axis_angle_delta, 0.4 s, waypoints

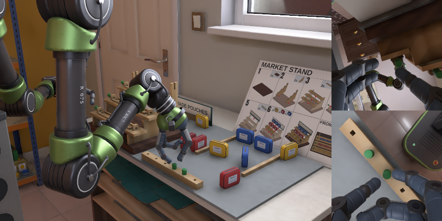R 359 -255 925, -8 -11 -99, -68 73 -2, 0, tips 0 -18 145, 12 16 146, -12 -22 98. L 473 285 956, -23 -91 -34, 85 -36 38, 24, tips 0 21 145, 12 -20 147, -12 -20 147. Base. Camera -421 -873 1419, 73 60 -33, 63 -78 -3

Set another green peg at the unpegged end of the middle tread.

right position: 0.0 0.0 -1.7; thumb: 0.0 0.0 0.0; index: 0.0 0.0 0.0; middle: 0.0 0.0 0.0
left position: 0.0 0.0 0.0; gripper: 2.4; thumb: 0.0 0.0 -0.1; index: 0.0 0.0 0.0; middle: 0.0 0.0 0.0
base: 0.0 0.0 0.0
